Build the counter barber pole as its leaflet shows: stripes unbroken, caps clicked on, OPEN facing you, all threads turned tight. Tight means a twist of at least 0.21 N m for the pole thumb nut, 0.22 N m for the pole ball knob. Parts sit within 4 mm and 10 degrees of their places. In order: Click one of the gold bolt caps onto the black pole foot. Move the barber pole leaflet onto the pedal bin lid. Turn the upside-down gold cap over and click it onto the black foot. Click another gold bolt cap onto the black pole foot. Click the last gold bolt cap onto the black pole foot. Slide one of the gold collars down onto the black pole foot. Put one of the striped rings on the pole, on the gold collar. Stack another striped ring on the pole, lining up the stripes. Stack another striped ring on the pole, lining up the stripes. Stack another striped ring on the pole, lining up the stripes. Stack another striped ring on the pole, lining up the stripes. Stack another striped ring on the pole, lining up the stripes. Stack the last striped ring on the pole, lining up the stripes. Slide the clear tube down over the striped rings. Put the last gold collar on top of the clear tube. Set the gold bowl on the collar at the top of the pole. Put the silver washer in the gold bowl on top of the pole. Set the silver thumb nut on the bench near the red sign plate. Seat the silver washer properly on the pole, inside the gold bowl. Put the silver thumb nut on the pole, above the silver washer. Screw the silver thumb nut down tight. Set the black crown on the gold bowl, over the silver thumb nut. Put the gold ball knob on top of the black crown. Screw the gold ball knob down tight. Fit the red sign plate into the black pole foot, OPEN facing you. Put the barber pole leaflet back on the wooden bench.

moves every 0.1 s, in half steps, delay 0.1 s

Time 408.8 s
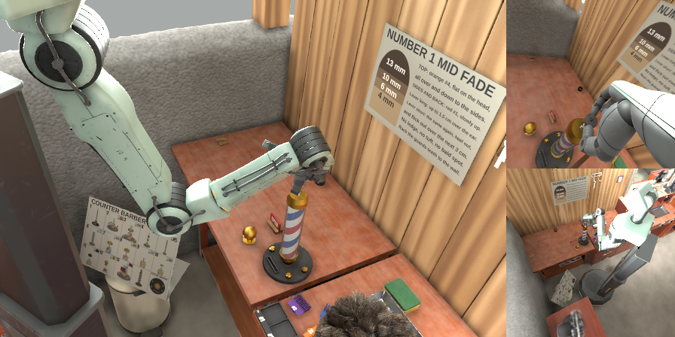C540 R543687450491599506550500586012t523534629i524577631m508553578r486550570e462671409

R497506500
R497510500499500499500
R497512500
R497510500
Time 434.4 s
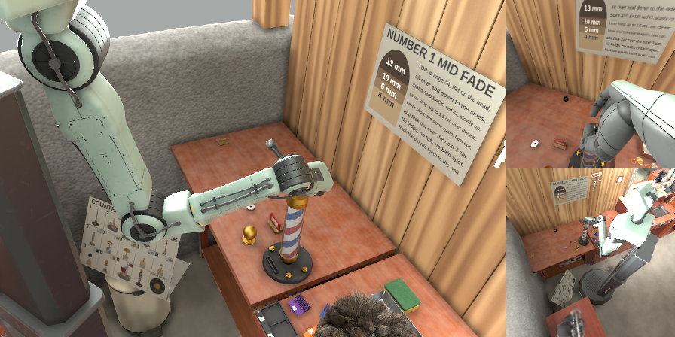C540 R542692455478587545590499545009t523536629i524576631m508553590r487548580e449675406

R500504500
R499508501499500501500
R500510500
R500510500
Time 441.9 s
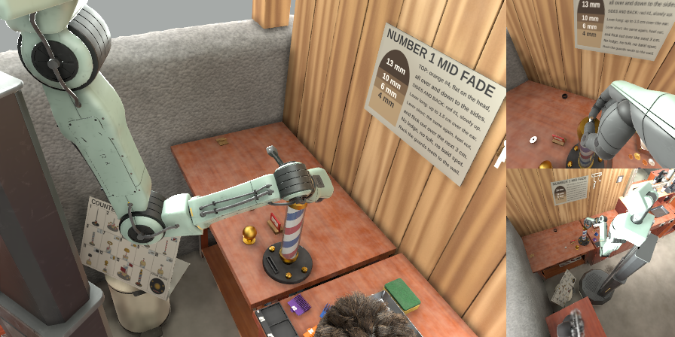C540 R542695451478587544590500545001t523541629i524569631m508553582r487550573e448675406

R500506500
hold
hold
Rt500501499i500499499
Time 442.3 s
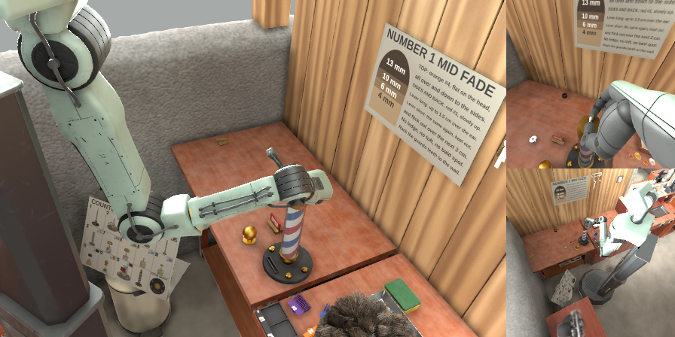C540 R542696451478587544590500544001t523541629i524569631m508553582r487550573e448675406

Rt500499500i500499500
Ri500501500
Rt500499500
Rt500498500i500504500m500500502r500499502
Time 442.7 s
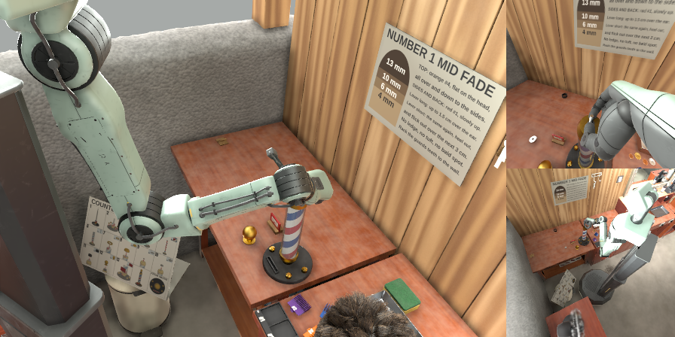C540 R542696451478587544590500544002t523540629i524570631m508553582r487550573e448675406

Rt500495500i499507500m500499504r500499504
Rt500494500i499507499m500500506r500499505
Rt499497500m500500505r500499504
Ri500502500r500500503
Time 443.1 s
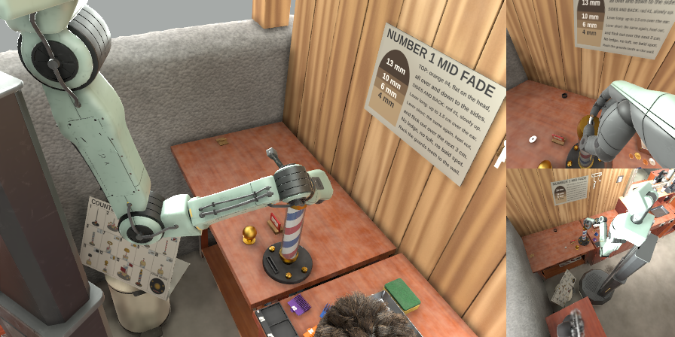C540 R542696451478587544590500544011t523535629i523577630m508552588r487549578e448675406

Rm500500502
R498492504r500500501
R494480511
R486466526
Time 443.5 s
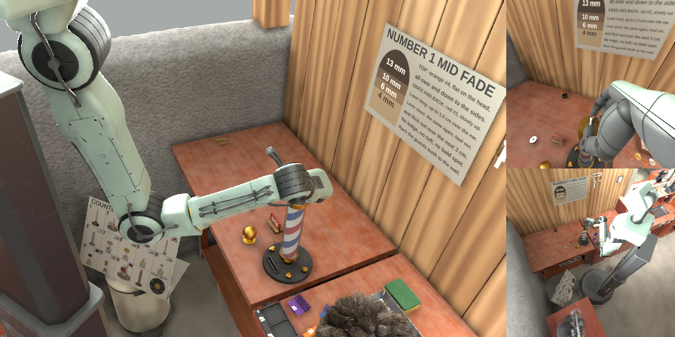C540 R542694452478587544590500544011t522535629i524578631m508552590r487549580e448675406

R481454545499498499500
R478470564494494497500
R475512581490490495500
R470554588490488495500t500496500i499503500
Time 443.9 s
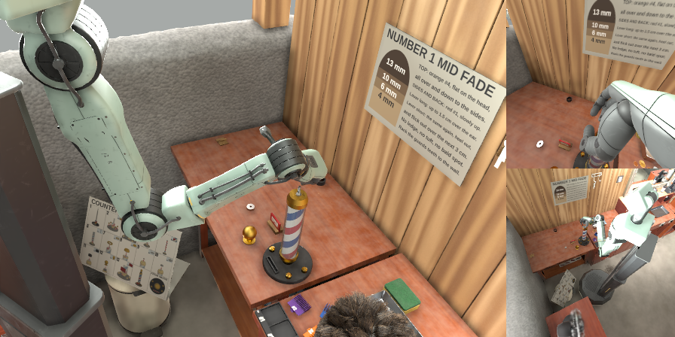C540 R537689465478589540588500548011t522535629i524578631m508552590r487548580e448675409

R464584585492490494500t500493500i499507500
R458600578490492493500t500491500i499509500
R455606572490494493500
R454610568493494493500
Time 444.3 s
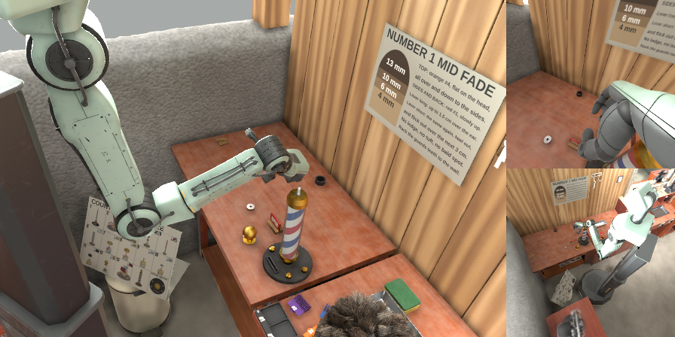C540 R528710483479593531584501554024t522526629i522587631m508552590r487548580e441676410

R454614565493494493500
R455614564493494493500
R457614562493494493500
R460614559492494491500
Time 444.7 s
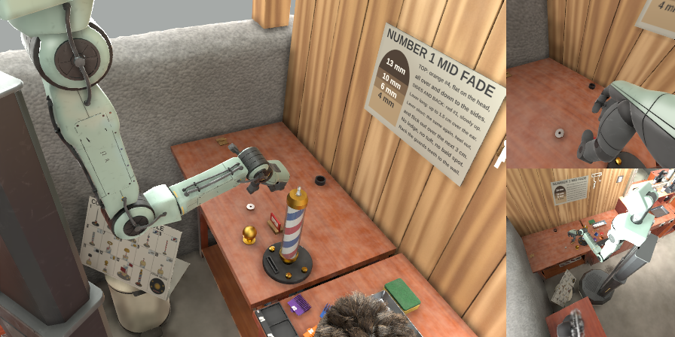C540 R518735497482595524581501559026t522525629i522588631m508552590r487548580e438676411

R463612554490492490500
R472602540492490491500
R482588522495494494500
R493568510499498496500
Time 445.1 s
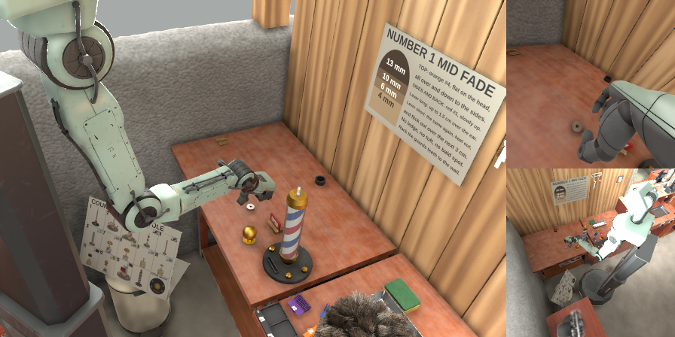C540 R512757506486598516577501564026t522525629i522588631m508552590r487548580e441676417

R499548501
R501526499
R500510497500500500500
hold
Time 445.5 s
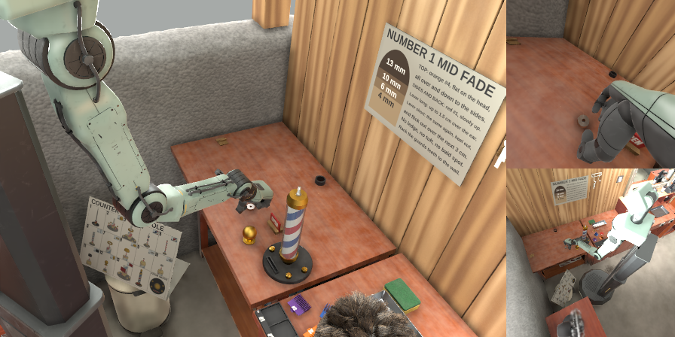C540 R512764506487598516577500564026t522525629i522588631m508552590r487548580e443675419

hold
R501512507
R501522516
R502528520
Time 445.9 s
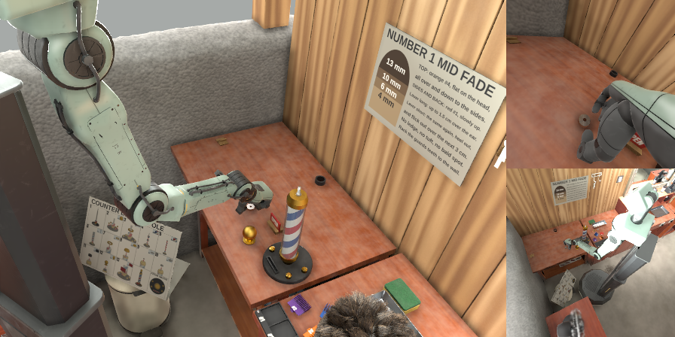C540 R512766507486598516577500564026t522525629i522588631m508552590r487548580e444675419

R504530519
R501526510
R500518503
R500508500
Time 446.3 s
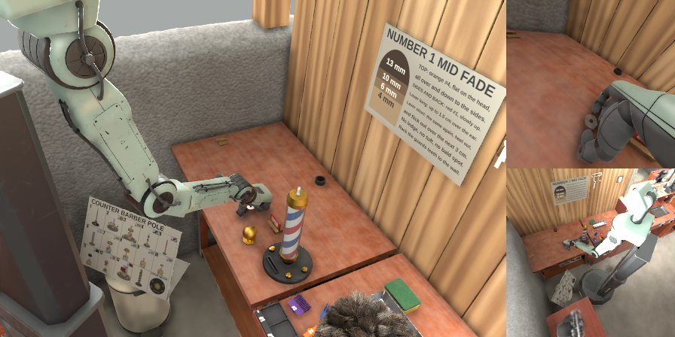C540 R513772510487598516577500564026t522525629i522587630m508552590r487548580e448673425

hold
hold
Rt500502500i500498500
Rt500505500i500495500
hold
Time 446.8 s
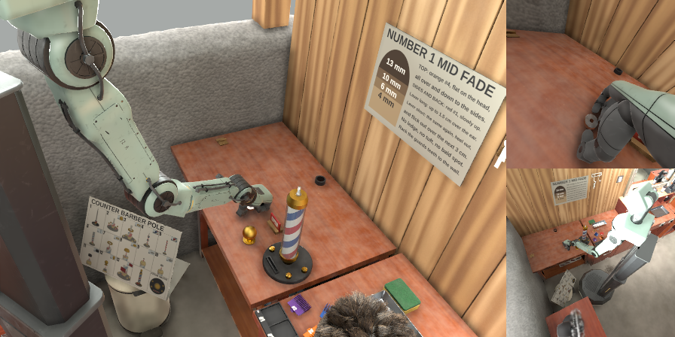C540 R513772510487598516577500564024t522526629i522586630m508552590r487548580e449673425

Rt500504500i500495500
Ri501495500
R500502500t500502500i501495500
Rt500502500i501495500
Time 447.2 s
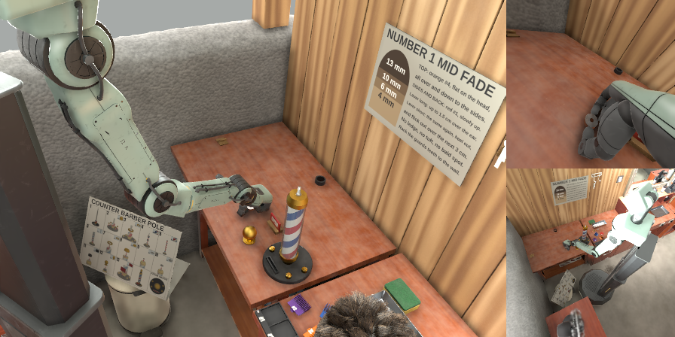C540 R512772510487598516577500564016t522531629i523579630m508552590r487548580e449673425

Rt500503500i500495500
Rt500501500i499500500
Ri500499499m500500499r500500499
Rt500502499i500497498m500499496r500500496
hold
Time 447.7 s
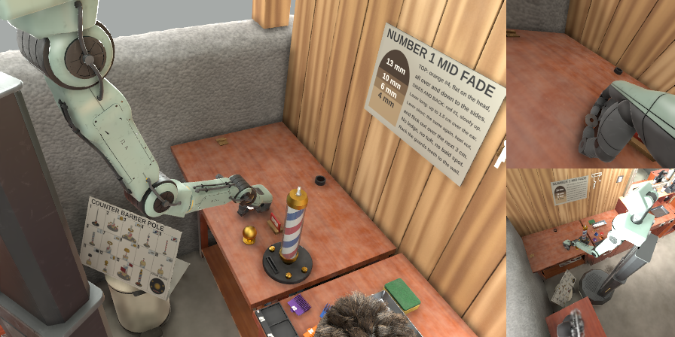C540 R512772510487598516577500564013t522532628i523577630m508552588r487549578e448673425

Rt500503499i501496499m500500496r500500496
R500494500m500500496r500500497
R500486500m500500496r500500497
R501478501t500501500m500500496r500501497
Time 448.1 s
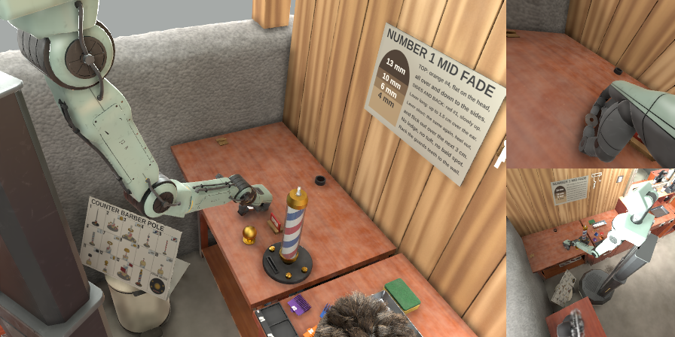C540 R512772510487598516577500564012t522534628i524577631m508552583r487549574e448673425

R501474501t500499500i500497499m500501498
R500474500r500501500
R499476499t500500499m500501501
R500486500t500501499m500500501
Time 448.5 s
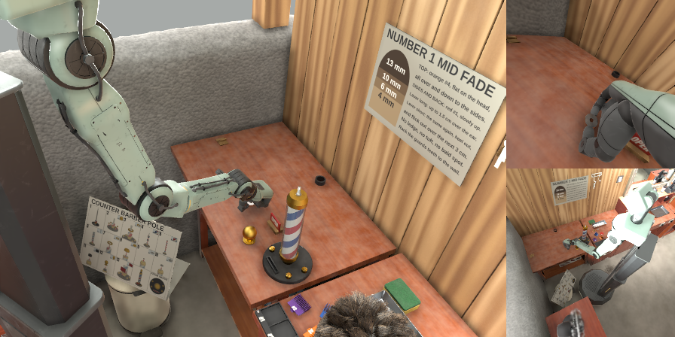C540 R513766510487598516577500564013t522532629i523577631m508553581r487550572e446674422

hold
hold
hold
R503486494
R503470486500502500500
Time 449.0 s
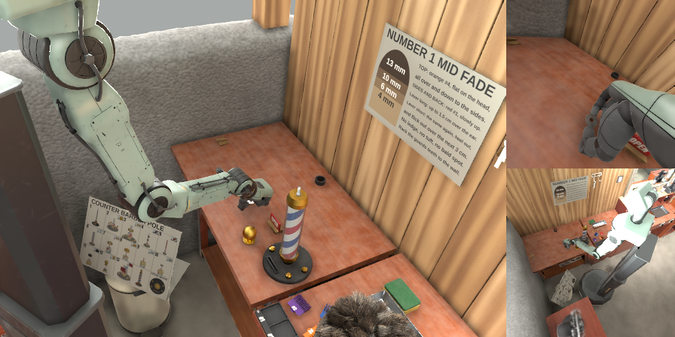C540 R513765510487598516577500564013t522532628i523577631m508553581r487550572e445674421

R508452476500504500500
R514438465500504500500
R520418454500504500500
R525404447t500502500
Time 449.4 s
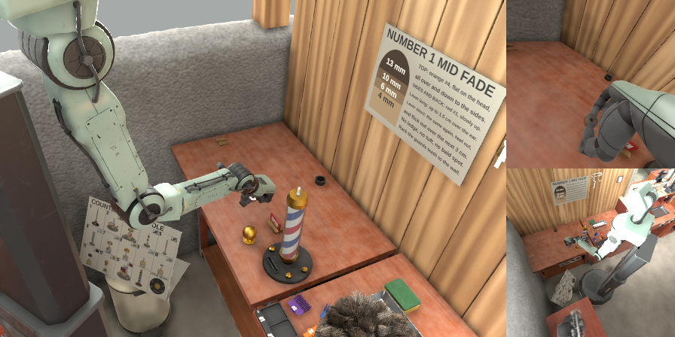C540 R514755505487598517578500562013t522532628i523577631m508553581r487550572e441676416

R529396443i501497499
R529394440t500502499i501496498m500500499r500500499
R530394439t500502498m500500498r500501498
R530394439m500501497
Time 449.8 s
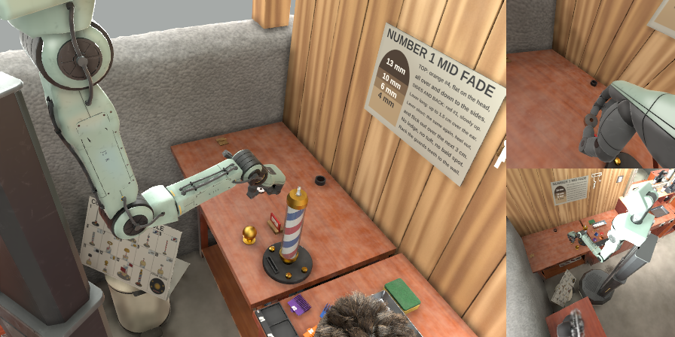C540 R520733493488598517579499561012t522533629i524577631m508553581r487550572e436677410

R532392437t500502499r500501498
R532392437499498501500
R533392439
R533394436499498501500
